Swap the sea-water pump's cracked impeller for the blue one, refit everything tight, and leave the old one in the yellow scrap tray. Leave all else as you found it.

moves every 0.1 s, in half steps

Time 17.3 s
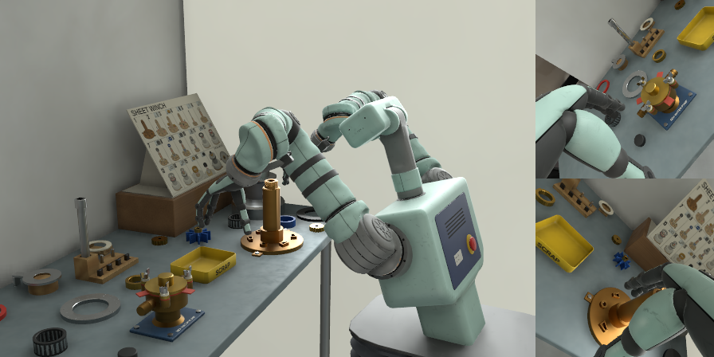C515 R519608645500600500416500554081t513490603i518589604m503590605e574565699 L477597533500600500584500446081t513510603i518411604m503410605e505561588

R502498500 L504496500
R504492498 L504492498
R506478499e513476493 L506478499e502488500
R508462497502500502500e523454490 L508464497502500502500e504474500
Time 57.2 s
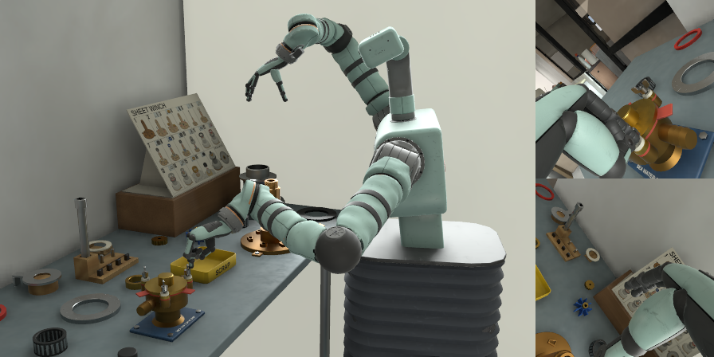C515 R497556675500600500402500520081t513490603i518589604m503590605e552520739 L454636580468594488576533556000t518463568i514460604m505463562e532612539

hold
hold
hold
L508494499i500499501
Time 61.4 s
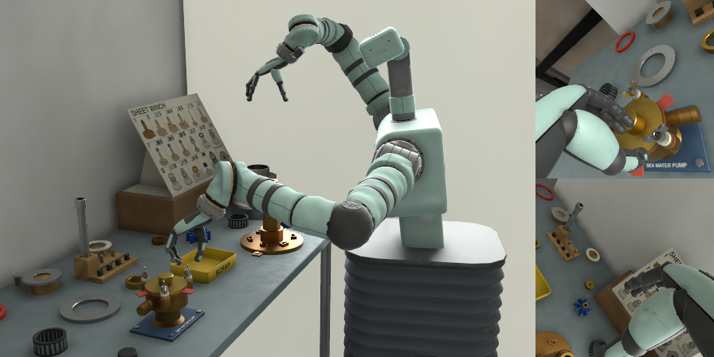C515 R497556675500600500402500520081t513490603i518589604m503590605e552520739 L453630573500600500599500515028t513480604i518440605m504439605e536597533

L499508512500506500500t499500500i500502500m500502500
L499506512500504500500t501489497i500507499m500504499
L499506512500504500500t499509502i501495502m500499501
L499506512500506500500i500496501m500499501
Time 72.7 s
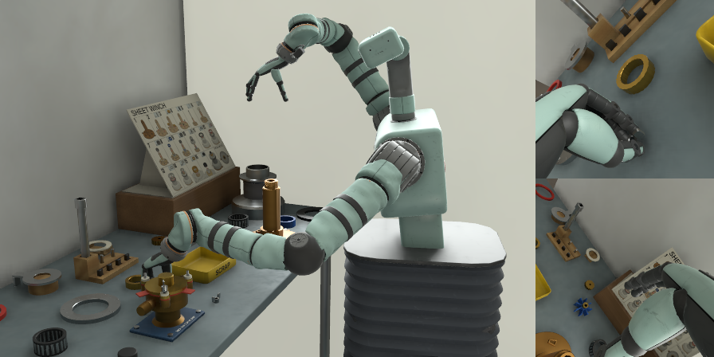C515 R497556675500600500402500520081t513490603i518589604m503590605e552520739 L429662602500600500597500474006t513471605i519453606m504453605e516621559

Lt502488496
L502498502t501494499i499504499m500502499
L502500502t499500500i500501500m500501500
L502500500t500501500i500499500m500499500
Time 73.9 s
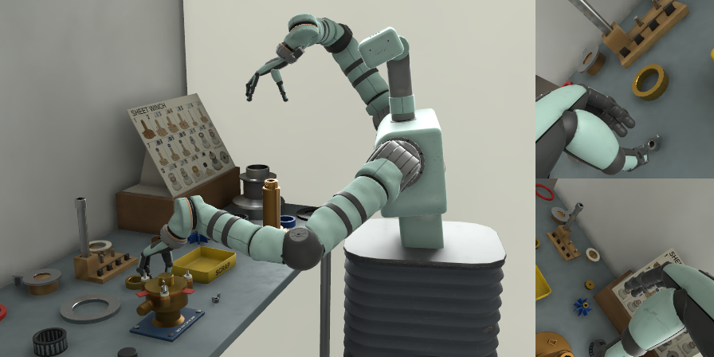C515 R497556675500600500402500520081t513490603i518589604m503590605e552520739 L430652601500600500598500479026t512480605i518441605m504442605e515617556

L511414467500480500500
L514412461500478500500
L514410457500476500500
L517426445500476500500
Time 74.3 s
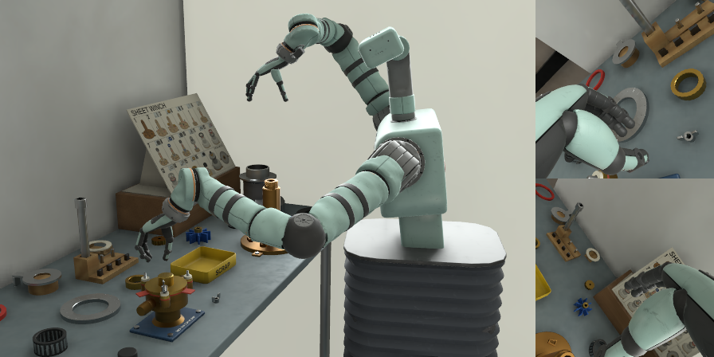C515 R497556675500600500402500520081t513490603i518589604m503590605e552520739 L432634592500600500600500495026t512480605i518442605m504442606e515607550

L523458426500476500500
L527482412500476500500
L527492408498476500500
L527496406498476498500
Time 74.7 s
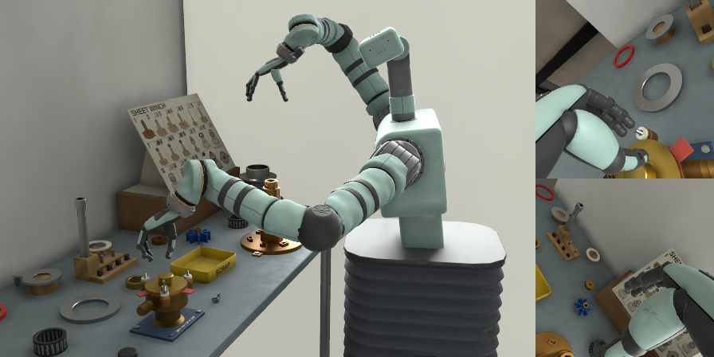C515 R497556675500600500402500520081t513490603i518589604m503590605e552520739 L437628574499600500599501514026t512480605i518442605m504442606e524601541

L527498408500478498500e541486468
L524506422500478500500
L518522443498478500500
L511530467498484500500
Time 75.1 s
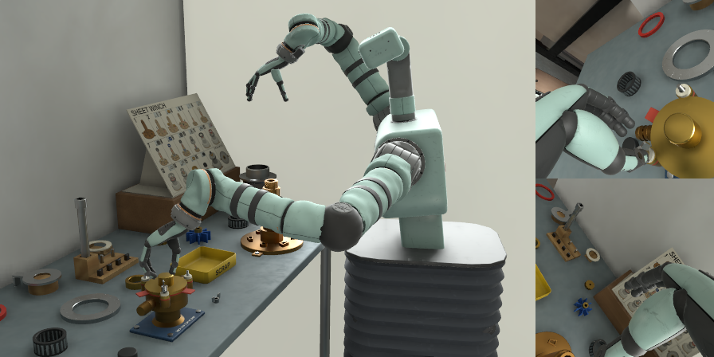C515 R497556675500600500402500520081t513490603i518589604m503590605e552520739 L441631557500600500595500530026t512480605i518442605m504442606e532599535

L507528489
L504520500
L502512504
L502504502
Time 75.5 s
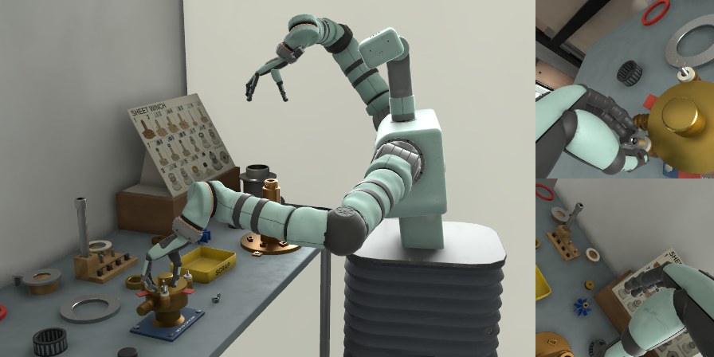C515 R497556675500600500402500520081t513490603i518589604m503590605e552520739 L442637555500600500594500533026t512480605i518442605m504442606e533601534

L504500502
hold
hold
hold
Lt500493500i500505500m500506500
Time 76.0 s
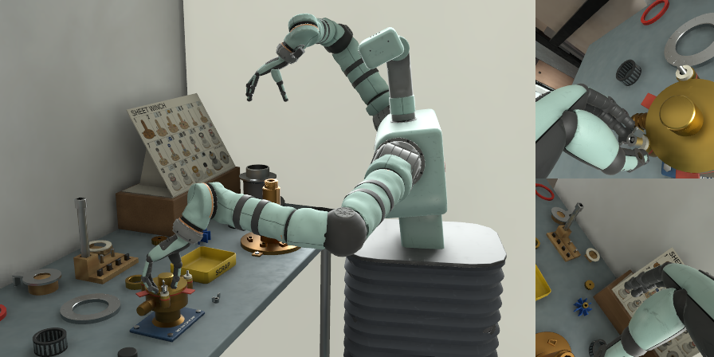C515 R497556675500600500402500520081t513490603i518589604m503590605e552520739 L442637555500600500594500533026t512480605i518442605m504442606e533601534

hold
Lt500494500i500505500m500506500
Lt500494500i500505500m500506500
Lt500495500i500505500m500506500
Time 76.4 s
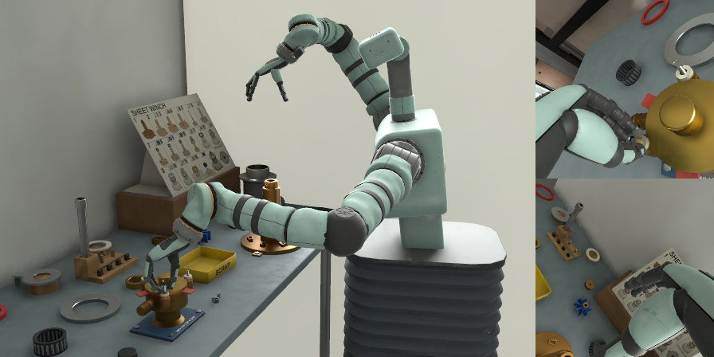C515 R497556675500600500402500520081t513490603i518589604m503590605e552520739 L442637555500600500594500533011t512472605i518448605m504450606e533601534

Li500505500m500506500
Lt500500499i500506500m500502499
Lt500494498i500502499
Lt501489497i500504498m500502498
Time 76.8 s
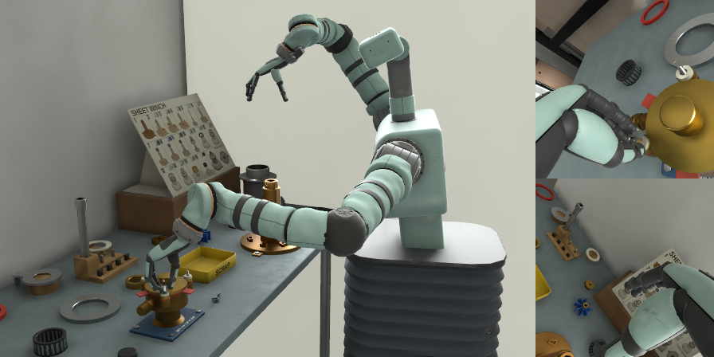C515 R497556675500600500402500520081t513490603i518589604m503590605e552520739 L442637555500600500594500533008t512472605i518451606m504452605e533601534

Lt501487496m500503498
L502492500t501490497m500503499
L502486500
L502478500i499504498
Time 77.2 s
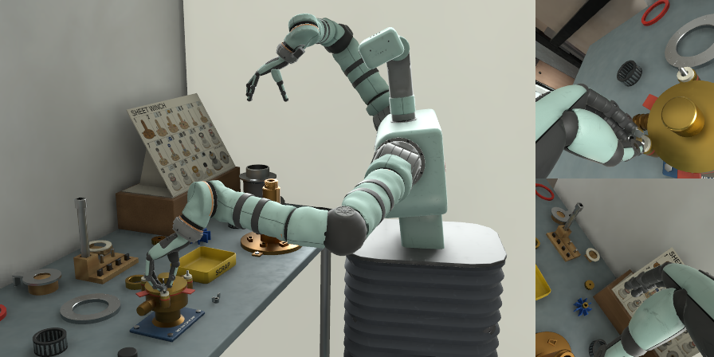C515 R497556675500600500402500520081t513490603i518589604m503590605e552520739 L442636555500600500594500533007t513470605i518451605m503451606e533600534

L502470502
L500466516500504500500m500504498
L502464540500512500500t501492498
L501468568500518500500
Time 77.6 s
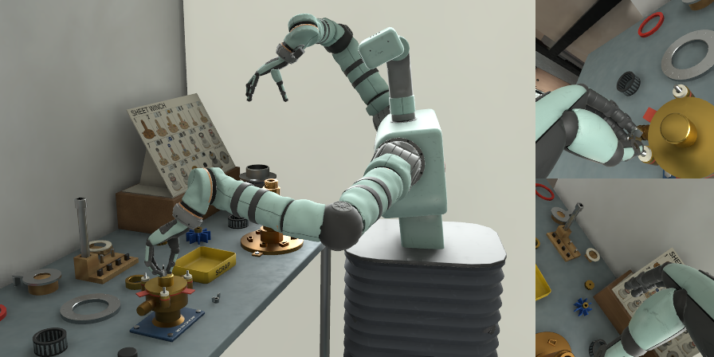C515 R497556675500600500402500520081t513490603i518589604m503590605e552520739 L442629561500600500596500527007t513470605i517451605m503452605e531598535

L501484593500520500500
L498494604500522500500
L497496608500522500500t501490497i500506499
L500506606502522500500t501489496i500507498m501504498
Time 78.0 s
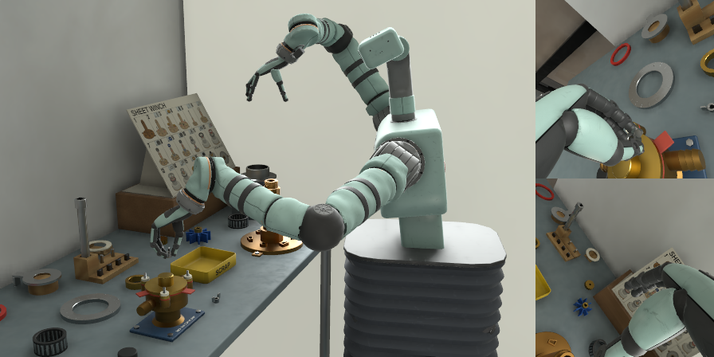C515 R497556675500600500402500520081t513490603i518589604m503590605e552520739 L441629583500600500599500511006t513470605i518451605m503452605e523601541

L500524599502522500500
L500546586500522500500t501489496
L501568572500522502500m500505498
L502580564502522502500t500492498i499504499m500504499
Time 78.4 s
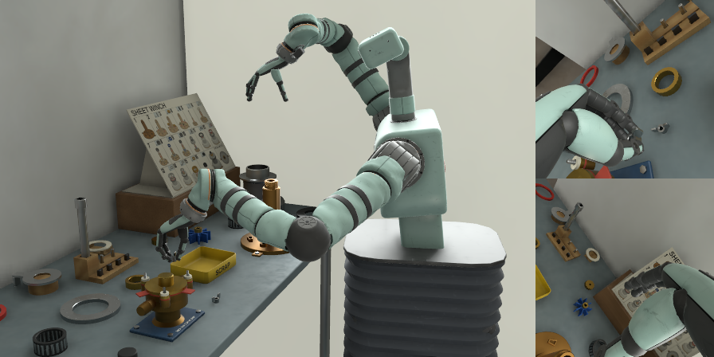C515 R497556675500600500402500520081t513490603i518589604m503590605e552520738 L441641601500600500600500494006t513470604i518451605m503452605e518610549

L500584560502522500500t500491497i499505498
L501578556500520500500t501490497i499506498
L501568550500518500500t501489496i500507497
L502552536500514502500m500505498
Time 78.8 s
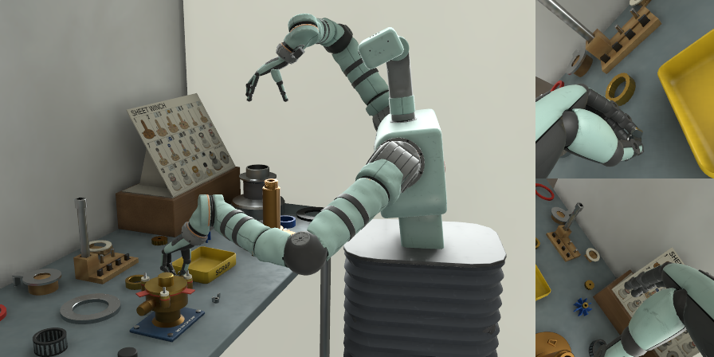C515 R497556675500600500402500520081t513490603i518589604m503590605e552520738 L440658613501600500598499480006t512470604i518451605m503452606e517620556

L504534517
L504518502t501491497i499505498
Lt501492498i499504499m501504498
L502498502
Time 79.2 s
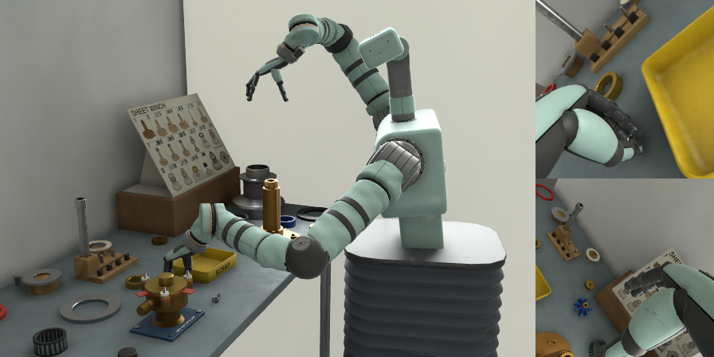C515 R497556675500600500402500520081t513490603i518589604m503590605e552520738 L440662614500600500598500478006t513470605i518451605m503452606e517623558

L502496502
hold
L502496500t500496499i500502499m500502499
L502500500t500500499i500500499m499500500
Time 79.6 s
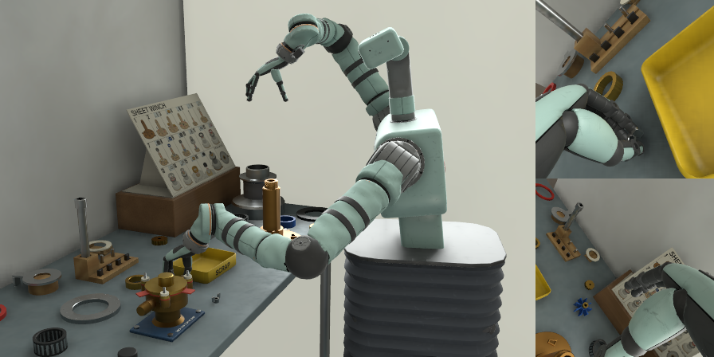C515 R497556675500600500402500520081t513490603i518589604m503590605e552520738 L440663614500600500598500478007t513471605i518450605m504452606e517623558

Lt500501500i500499500m500499500
L502500502t500501500i500498500m500498500
L502496502t500502500i500498500m501498500
L502488500t500503500i500497500m500497500
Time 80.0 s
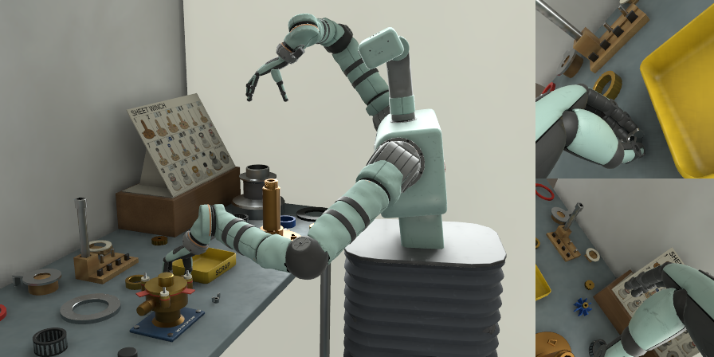C515 R497556675500600500402500520081t513490603i518589604m503590605e552520738 L440663614500600500598500478012t512473605i518448605m504449606e517623558

L502476500t500508500i500492501m500491500
L504462502t500512500i500487501m500487500
L503450492500496500500t500513500i500487500m500487500
L503440474500488498500i500492500
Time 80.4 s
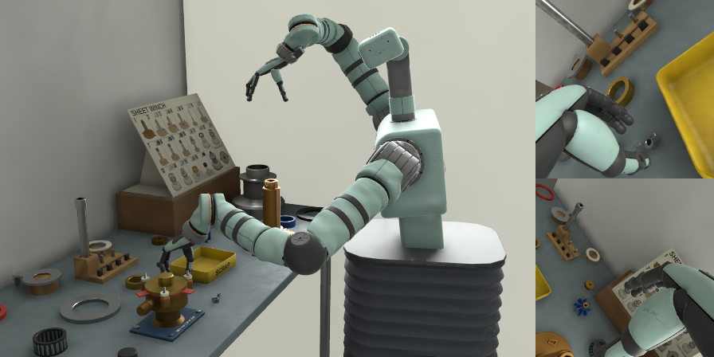C515 R497556675500600500402500520081t513490603i518589604m503590605e552520738 L440655612500600500598500481037t512485605i518435606m504436606e517620556

L502432456500484500500
L502428440500482500500i500499500
L502426434500480500500e509462471
L503424432500478500500
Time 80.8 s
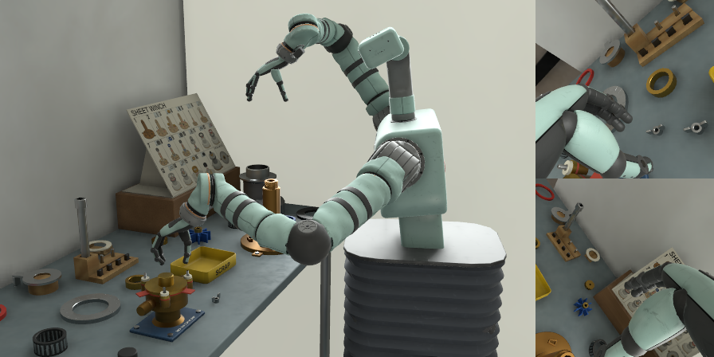C515 R497556675500600500402500520081t513490603i518589604m503590605e552520738 L440639599500600500600500495042t512488605i518433606m504434606e518612550

L503434428500478500500
L504450418500478500500
L503466410498478500500
L503484404498480500500
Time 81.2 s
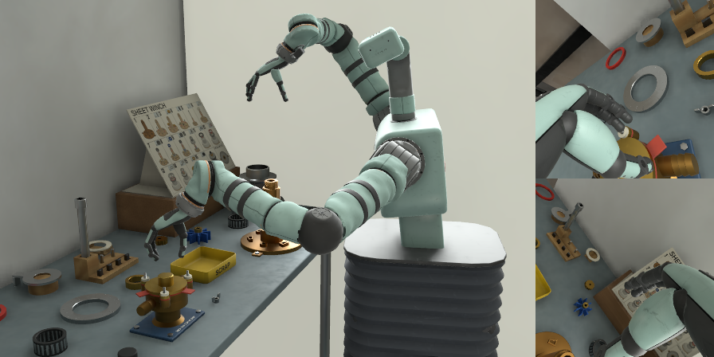C515 R497556675500600500402500520081t513490603i518589604m503590605e552520739 L440630580500600500599500512043t512488605i518433606m504434606e523603542

L502504416500480500500
L504524440500480500500
L503530466498486500500
L501528488
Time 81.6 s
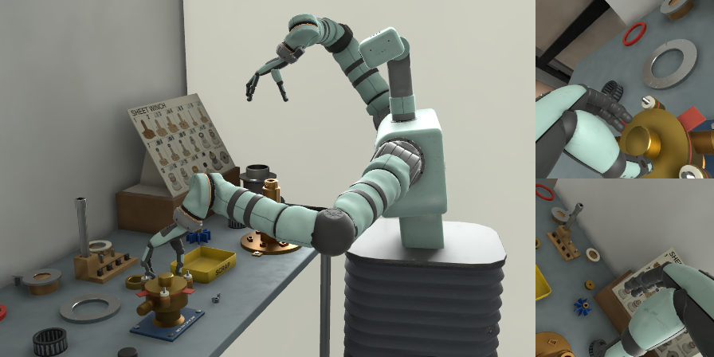C515 R497556675500600500402500520081t513490603i518589604m503590605e552520739 L440636568500600500597500523043t512488605i518433606m504434606e528602538

L502520500
L502512502
L502506502
hold
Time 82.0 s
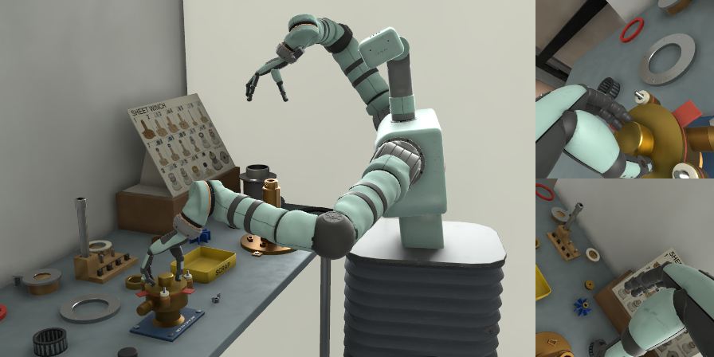C515 R497556675500600500402500520081t513490603i518589604m503590605e552520739 L440639568500600500597500523043t512488605i518433606m504434606e529604538

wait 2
Lt501494500i500505500m500506500
hold
Lt500494500i500506500m500506500
Lt500495500i500506500m500506500
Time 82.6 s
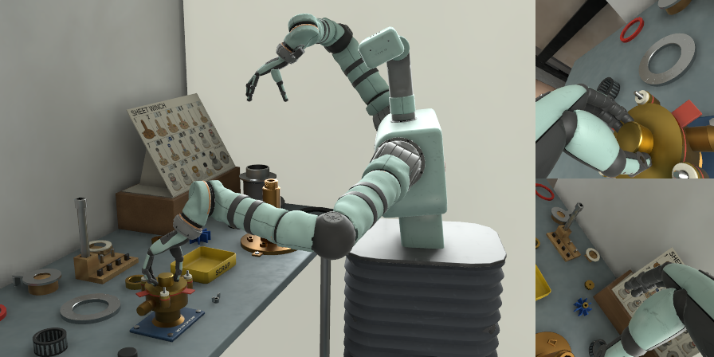C515 R497556675500600500402500520081t513490603i518589604m503590605e552520739 L440639568500600500597500523033t513484605i518438606m504439606e529604538

Lt500500499i500506500m500506500
Li500506500m500506500
Lt500493499i500504499m500502499
Lt501483497i499509497m500503498
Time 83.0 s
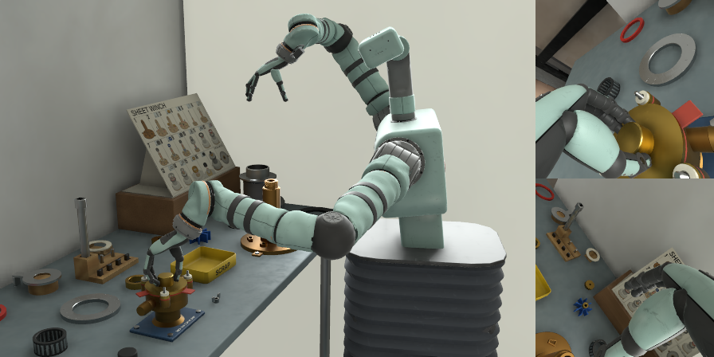C515 R497556675500600500402500520081t513490603i518589604m503590605e552520739 L440639568500600500597500523029t513485604i518442606m504444606e529604538

Lt502475494i499513496m500506497
Lt502474493i499514496m500507497
L504492500t501478494
L502486500t501483496i499511497m500506498
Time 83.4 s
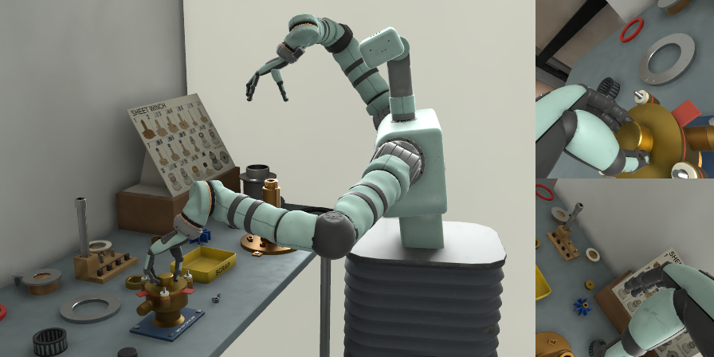C515 R497556675500600500402500520081t513490603i518589604m503590605e552520739 L440639568500600500597500523026t513481605i518442606m503443605e529604538

L502478500t501482495i499513496
L504470502t501479494i499514496m501507498
L504470502t502477493i499515495m501507497
L504474502t502476492i499516495m501508497
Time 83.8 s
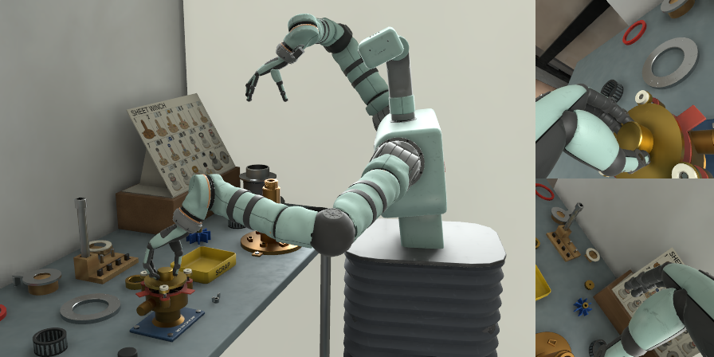C515 R497556675500600500402500520081t513490603i518589604m503590605e552520739 L440635568500600500597500523026t513482605i518442606m503444605e528602538

L502480502
L502484502
L502482502
L504474502
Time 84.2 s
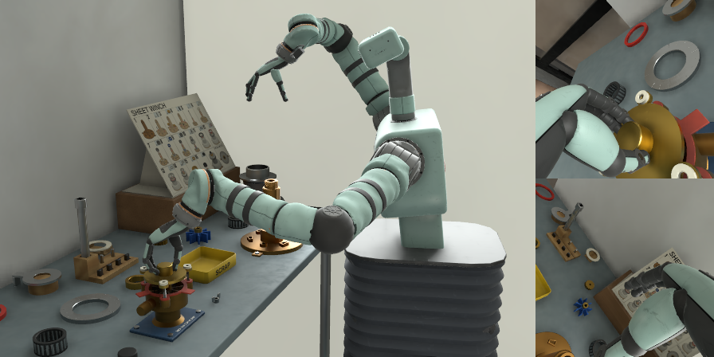C515 R497556675500600500402500520081t513490603i518589604m503590605e552520739 L440632568500600500597500523026t513481604i518442606m503444605e528601538

L504468500
L504462500
L500468522
L495486556
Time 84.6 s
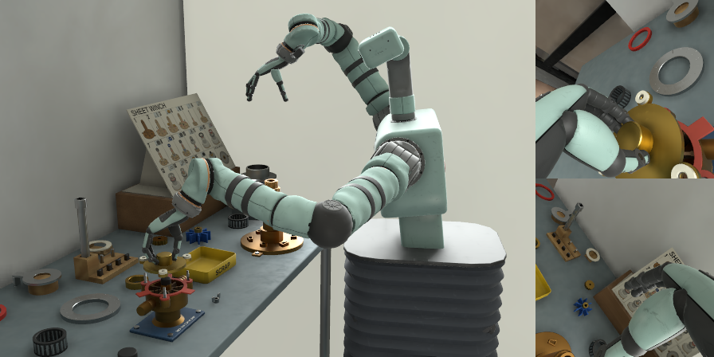C515 R497556675500600500402500520081t513490603i518589604m503590605e552520739 L440626569500600500597500523026t513481604i518442606m503444605e526598538

L490500583
L486502599e445530553
L486502607
L487504609
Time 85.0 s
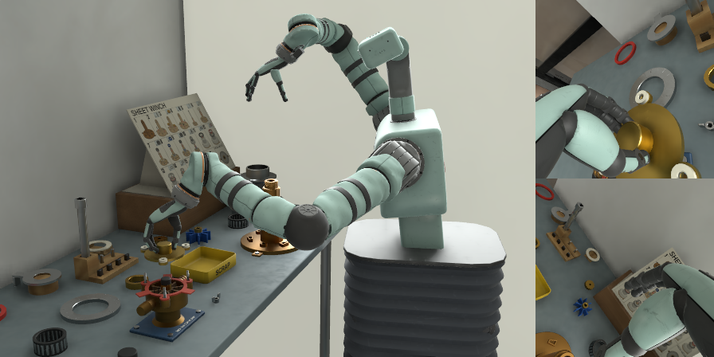C515 R497556675500600500402500520081t513490603i518589604m503590605e552520739 L437628590500600500597500524026t513481604i518442606m503444605e515603549

L487506607
L488510605
L488514603
L488518603
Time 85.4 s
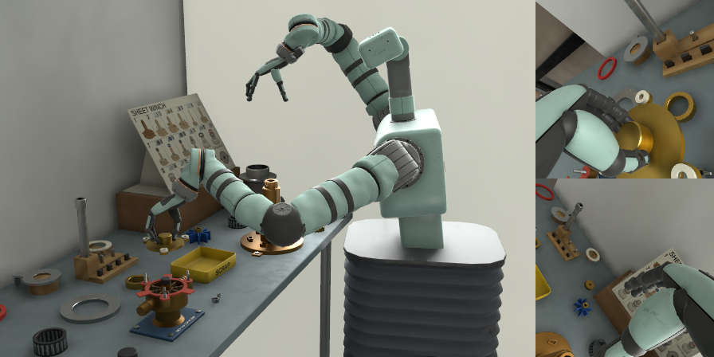C515 R497556675500600500402500520081t513490603i518589604m503590605e552520739 L433632613500600499597500524026t513481604i518442606m503444605e505607564

L488518605
L488518605
L488518603t501476493
L488520603
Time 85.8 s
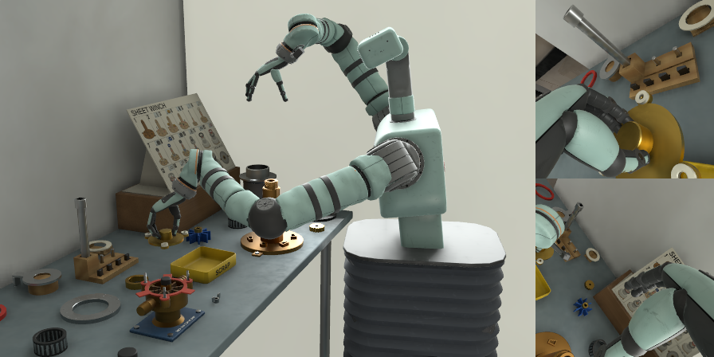C515 R497556675500600500402500520081t513490603i518589604m503590605e552520738 L430637636500600499597500523026t513481604i518442606m503444605e498609583

L488520603
L488520603
L488526597
L489540587
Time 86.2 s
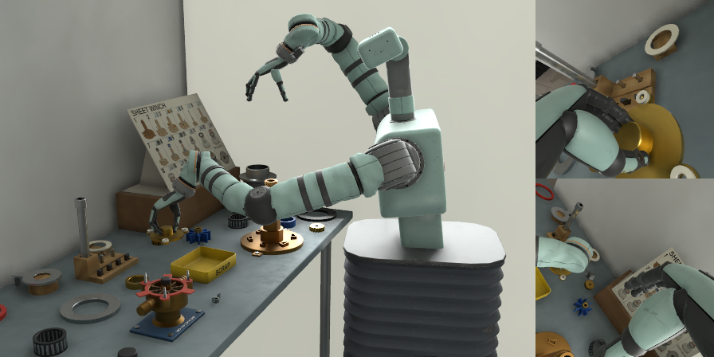C515 R497556675500600500402500520081t513490603i518589604m503590605e552520738 L426643658501600499597500524026t512482604i518442606m503444605e496608605

L494554562
L499566526
L502558504
L502538496
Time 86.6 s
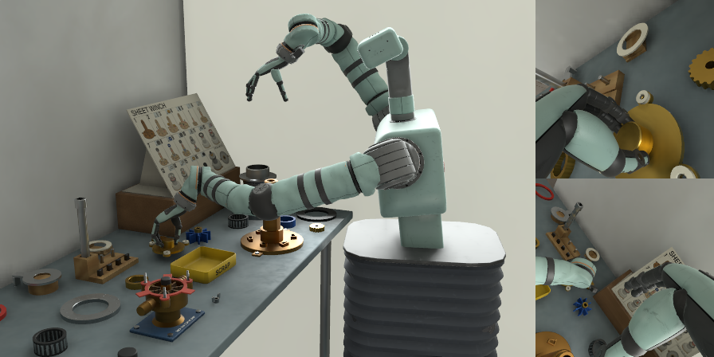C515 R497556675500600500402500520081t513490603i518589604m503590605e552520738 L425657667500600499597500523026t512482604i518442606m503444605e498611616

L503520494
L502510496
L502502498
hold
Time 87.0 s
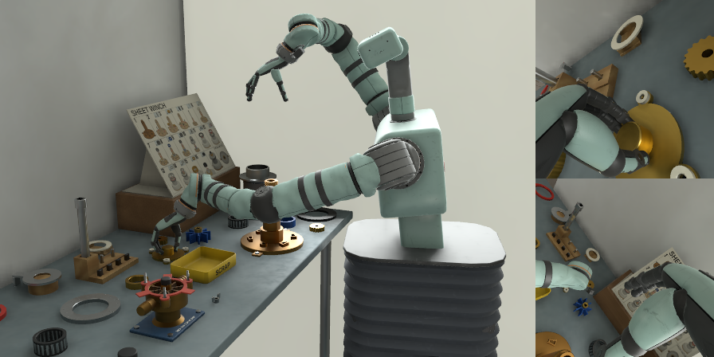C515 R497556675500600500402500520081t513490603i518589604m503590605e552520738 L425661667500600500597500523026t512482604i518442606m503444605e498612616

hold
L504494498
hold
L504496498t501488498i500508498m500504499
L504498500t501500500i500501500m500501500
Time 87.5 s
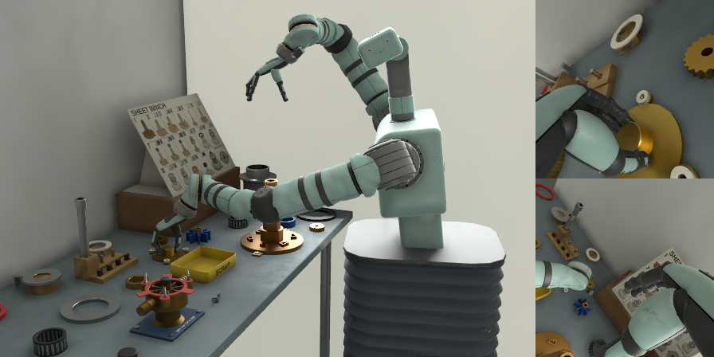C515 R497556675500600500402500520081t513490603i518589604m503590605e552520739 L425661666500600500597500523027t512482605i518442606m503443606e499613616

Lt500501500i500499500m500499500
Lt500501500i500498500m500498500
L502496498t500501500i500498500m500498500
L502490498t500502500i500497500m500497500
L502478498t500507499i500493499m500491499
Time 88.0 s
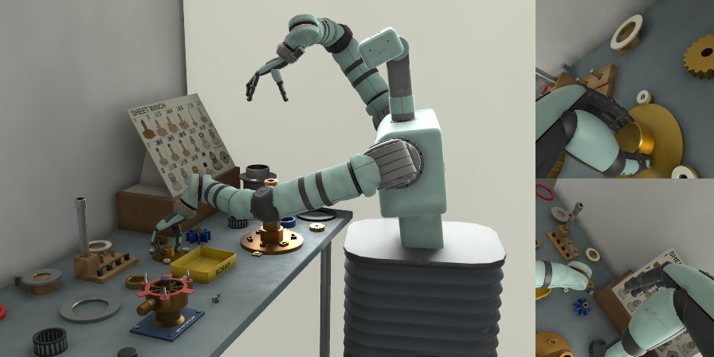C515 R497556675500600500402500520081t513490603i518589604m503590605e552520739 L425660667500600500597500523033t512485605i518439606m503441606e498612616

L504464498t501505500i500494500
L505454486t501502500m500495500e492484481
L508452463e490490457
L512454439e492500435
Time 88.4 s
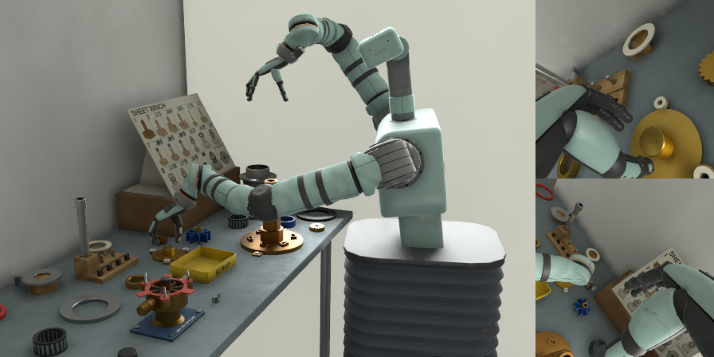C515 R497556675500600500402500520081t513490603i518589604m503590605e552520739 L426652663500600500597500523044t513489605i518433606m503433605e497610610

L516460421e498506419
L517462409e502506414
L517462405e506502414
L517462407e510496417
